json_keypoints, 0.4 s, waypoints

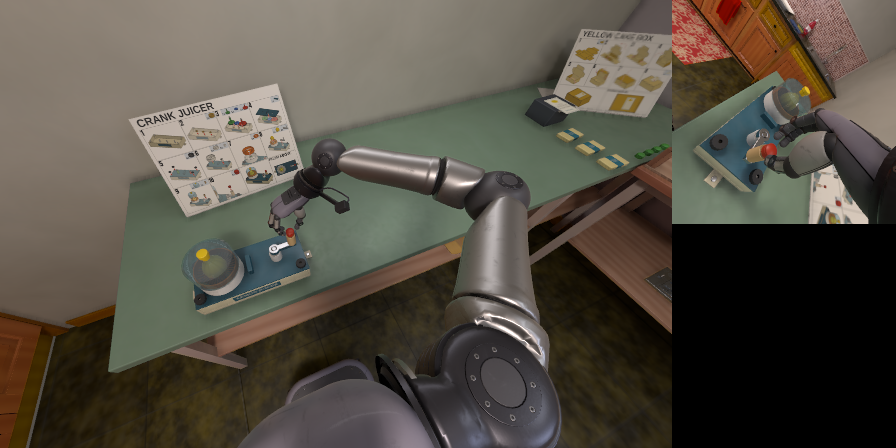R 456 -46 158, 3 7 -100, 0 100 7, 22, tips 12 22 104, 20 57 106, 5 56 106, -8 33 55. Base. Head -22 55. Camera 118 -29 631, 53 -21 -82, -37 -93 0
{"arm": {"points": [453.4, -54.5, 277.2, 456.4, -66.9, 156.0, 456.4, -25.0, 159.0], "thumb": [12.4, 21.9, 104.5], "index": [19.7, 56.9, 105.8], "middle": [5.2, 56.2, 105.6], "ring": [-8.2, 33.5, 55.3]}, "base": [0.0, 0.0, 0.000], "head": [-0.383, 0.958]}

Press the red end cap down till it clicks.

{"arm": {"points": [453.0, -55.2, 279.5, 456.2, -63.7, 158.7, 456.2, -29.6, 161.1], "thumb": [12.4, 26.9, 104.5], "index": [19.7, 49.9, 105.8], "middle": [5.2, 50.2, 105.6], "ring": [-8.2, 33.5, 55.4]}, "head": [-0.381, 0.957]}
